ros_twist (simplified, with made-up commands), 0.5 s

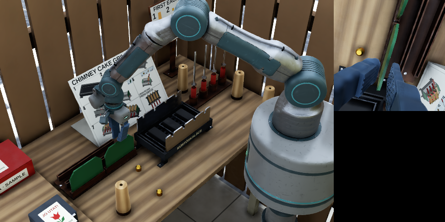R 643 130 154, 0 -1 -100, 93 -36 1, 16. Base. Camera -3 1202 1325, 29 -70 -65, -92 -38 0

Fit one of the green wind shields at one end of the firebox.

twist: {linear: {x: 0.001, y: -0.002, z: -0.069}, angular: {x: 0.01, y: 0.01, z: 0.00}}
gripper: {position: 0.016}
cmd_vel: {linear: {x: 0.000, y: 0.000}, angular: {z: 0.000}}
